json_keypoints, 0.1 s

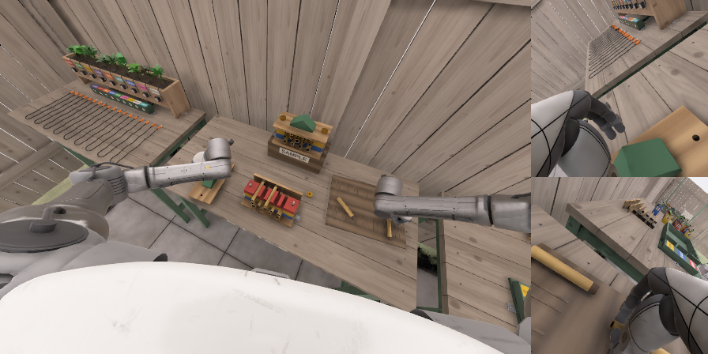R 507 -462 23, 0 0 -100, -20 -98 0, 0, tips 18 39 122, 19 62 124, 7 47 71, -11 45 62. L 558 371 94, 1 4 -100, -19 -98 -4, 63, tips 12 -11 134, 25 -91 135, 7 -90 136, -11 -43 71. Base. Camera 126 13 769, 54 11 -83, 19 -98 0
{"right": {"points": [506.1, -462.4, 142.5, 508.5, -452.6, 22.5, 504.5, -472.2, 22.5], "thumb": [17.8, 39.4, 122.1], "index": [19.5, 62.4, 123.6], "middle": [7.0, 47.0, 71.0], "ring": [-10.8, 44.9, 62.4]}, "left": {"points": [557.7, 366.0, 213.8, 550.3, 330.3, 92.1, 566.3, 411.8, 95.6], "thumb": [12.1, -11.1, 133.9], "index": [25.4, -90.6, 135.2], "middle": [6.9, -90.2, 135.5], "ring": [-10.6, -43.2, 71.3]}, "base": [0.0, 0.0, 0.000]}

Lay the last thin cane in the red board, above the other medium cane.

{"right": {"points": [503.3, -448.5, 178.9, 504.5, -438.3, 58.9, 502.5, -458.4, 58.8], "thumb": [18.6, 48.0, 119.0], "index": [20.8, 53.4, 119.5], "middle": [7.0, 46.9, 68.6], "ring": [-10.8, 45.4, 61.2]}, "left": {"points": [557.3, 366.1, 214.0, 549.9, 330.3, 92.3, 566.0, 412.0, 95.8], "thumb": [11.7, -10.9, 133.9], "middle": [6.9, -90.9, 135.3], "ring": [-10.6, -43.2, 71.4]}, "base": [0.1, -0.1, 0.000]}
